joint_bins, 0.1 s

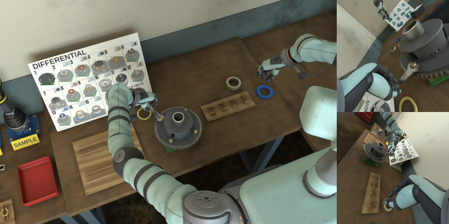R joints 52 72 -56 106 105 -55 0, 473 -230 203, 0 0 -100, 58 82 0, 0, tips 12 30 105, 13 48 106, 5 37 63. L joints 56 34 -45 44 124 -75 -55, 585 190 90, 2 -10 -99, -25 96 -10, 10, tips 13 -28 104, 17 -50 105, 3 -51 105. Torso joints 329. Base. Camera -87 366 1180, 49 -18 -85, -37 -93 -1

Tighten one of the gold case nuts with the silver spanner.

128 128 128 128 128 128 128 0 128 128 128 128 128 128 128 128 128 133 121 129 114 133 118 119 0 128 128 128 128 128 128 128 128 128 128 128 128 128
